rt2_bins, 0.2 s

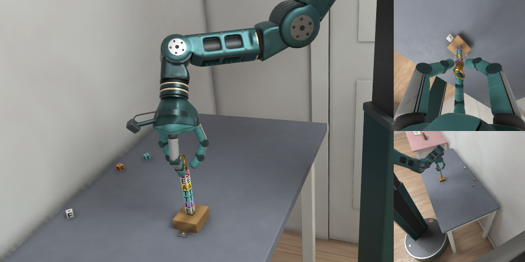R -16 499 155, 0 0 -100, 94 -34 0, 26, tips 0 -21 152, 19 11 152, -19 11 152. Camera -872 530 644, 90 -7 -43, -14 -98 -12

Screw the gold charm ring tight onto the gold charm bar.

0 127 128 128 128 129 180 209 128 128 128 128 128 128 128 128 128
